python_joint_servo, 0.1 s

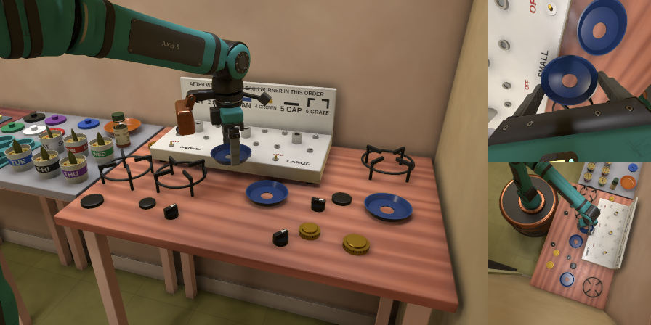R joints 0 4 106 0 70 -141, 675 2 93, -1 -1 -100, -63 -78 1, 101. Camera 45 -569 522, 67 56 -48, 63 -77 -2
arm.servo_j([-0.005, 0.062, 1.858, -0.005, 1.225, -2.457])
arm.gripper.move(0.101)

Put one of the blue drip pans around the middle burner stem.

arm.servo_j([-0.052, 0.157, 1.713, 0.000, 1.268, -2.482])
arm.gripper.move(0.099)
